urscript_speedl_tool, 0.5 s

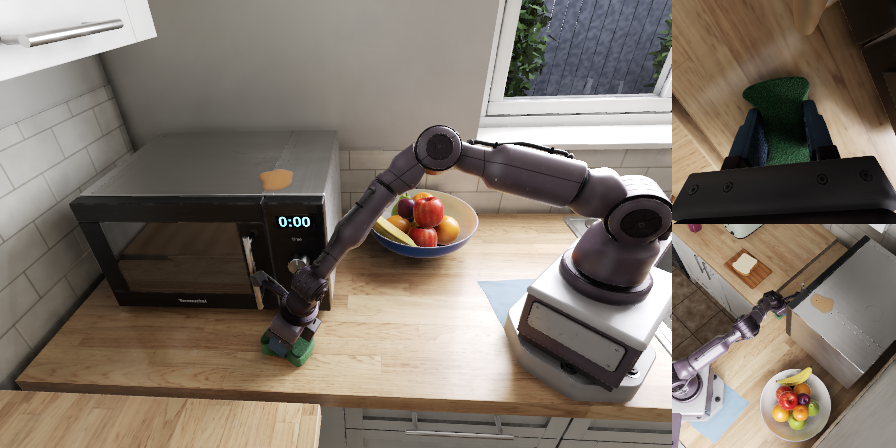R -128 597 503, -36 92 16, 42 1 91, 38. Camera 624, -2 55 84, 100 4 0

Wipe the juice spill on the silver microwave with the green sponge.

speedl(in_tool([-0.085, -0.039, -0.036, -0.01, 0.00, 0.01]), a=5)
rq_move(157)
